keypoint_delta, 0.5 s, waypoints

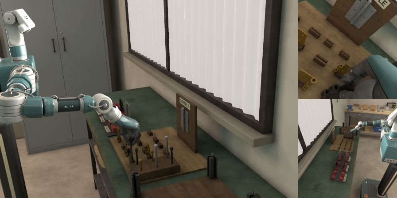R -112 599 1199, 0 100 0, 95 0 32, 0, tips 15 41 124, 24 54 126, 6 54 125, -10 40 61, -21 39 55. Base. Camera 1490, -2 33 95, 100 6 0

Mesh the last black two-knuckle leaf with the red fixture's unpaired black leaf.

R499485499497499499506499502t501515494i498492497m499492497r500501497l500500498 B500500500
